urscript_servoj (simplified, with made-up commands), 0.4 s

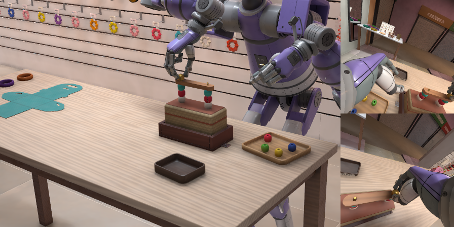R joints 145 11 -96 94 78 -103 114, 539 8 205, 0 0 -100, 81 -59 0, 15, tips 16 34 123, 23 64 125, 6 64 125, -10 41 64. L joints 53 43 19 125 67 -84 65, 513 259 226, 30 -76 -57, -93 -37 0, 22, tips 15 -21 125, 15 -73 125, 6 -44 74, -10 -40 66. Torso joints 327. Base. Camera 1856 1077 736, -71 -60 -36, -63 77 -5
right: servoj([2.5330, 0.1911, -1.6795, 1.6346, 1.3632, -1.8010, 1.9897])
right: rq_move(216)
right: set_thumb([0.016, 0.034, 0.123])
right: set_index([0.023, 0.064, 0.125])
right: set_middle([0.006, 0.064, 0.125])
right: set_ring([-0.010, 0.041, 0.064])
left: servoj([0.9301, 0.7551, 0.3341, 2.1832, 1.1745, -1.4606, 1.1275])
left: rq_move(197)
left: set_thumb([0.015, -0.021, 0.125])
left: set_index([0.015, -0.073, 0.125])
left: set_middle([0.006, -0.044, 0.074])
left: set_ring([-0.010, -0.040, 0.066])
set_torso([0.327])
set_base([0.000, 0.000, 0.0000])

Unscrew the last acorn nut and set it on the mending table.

right: servoj([2.4914, 0.4408, -1.6218, 1.8416, 1.2782, -1.3996, 1.3196])
right: rq_move(255)
right: set_thumb([0.016, 0.044, 0.120])
right: set_index([0.023, 0.058, 0.123])
right: set_middle([0.006, 0.057, 0.123])
right: set_ring([-0.010, 0.041, 0.059])
left: servoj([0.9324, 0.7558, 0.3338, 2.1821, 1.1756, -1.4612, 1.1280])
left: rq_move(196)
left: set_middle([0.006, -0.043, 0.073])
